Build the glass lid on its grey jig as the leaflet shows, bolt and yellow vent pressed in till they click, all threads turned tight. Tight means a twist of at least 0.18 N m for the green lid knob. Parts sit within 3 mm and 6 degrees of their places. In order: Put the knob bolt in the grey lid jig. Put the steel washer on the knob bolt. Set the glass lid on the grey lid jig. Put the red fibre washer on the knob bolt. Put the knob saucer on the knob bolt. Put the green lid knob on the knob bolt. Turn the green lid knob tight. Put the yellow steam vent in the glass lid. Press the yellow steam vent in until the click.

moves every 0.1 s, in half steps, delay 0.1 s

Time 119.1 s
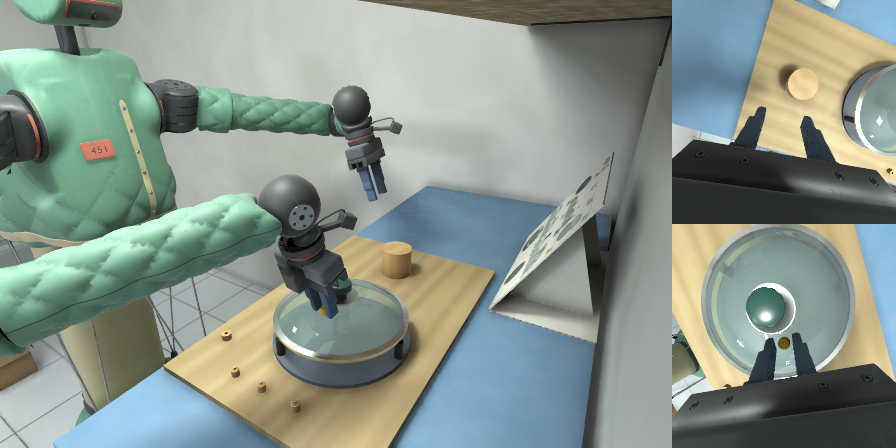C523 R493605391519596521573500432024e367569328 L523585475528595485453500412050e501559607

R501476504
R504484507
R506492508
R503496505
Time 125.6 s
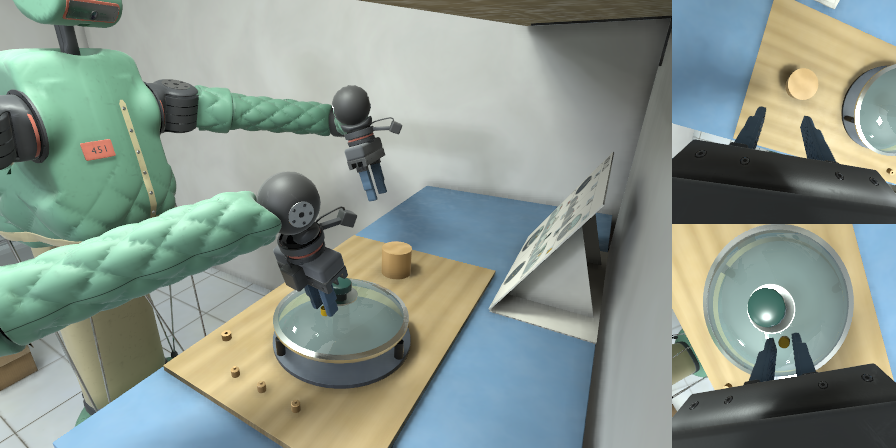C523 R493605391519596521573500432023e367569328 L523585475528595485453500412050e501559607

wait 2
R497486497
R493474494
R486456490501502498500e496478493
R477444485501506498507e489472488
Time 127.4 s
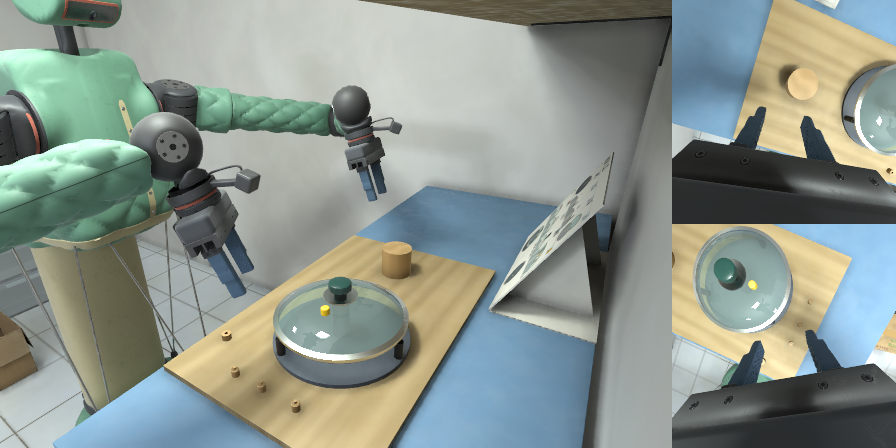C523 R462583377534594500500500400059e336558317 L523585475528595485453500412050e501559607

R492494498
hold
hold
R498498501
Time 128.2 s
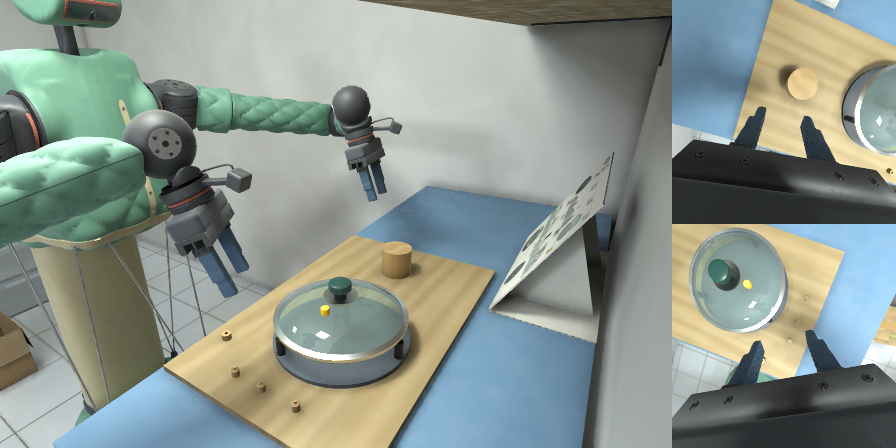C523 R461582377534594499497500400059e335558317 L523585475528595485453500412050e501559607

hold
hold
hold
hold
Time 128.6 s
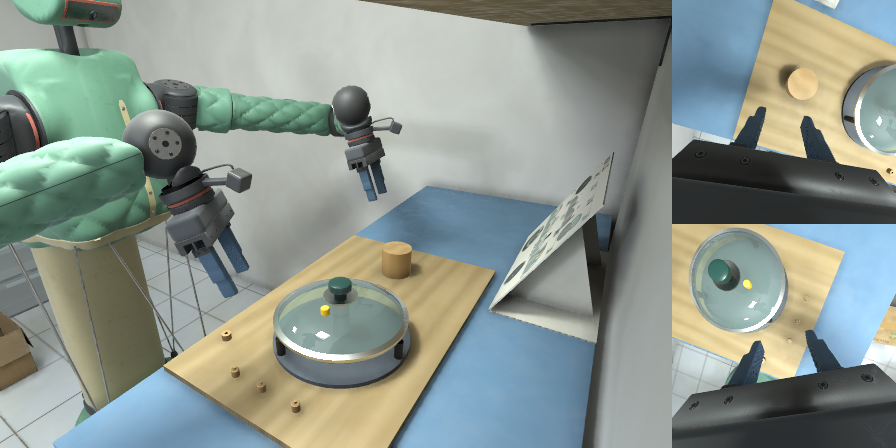C523 R461582377534594499497500400059e335558317 L523585475528595485453500412050e501559607

done
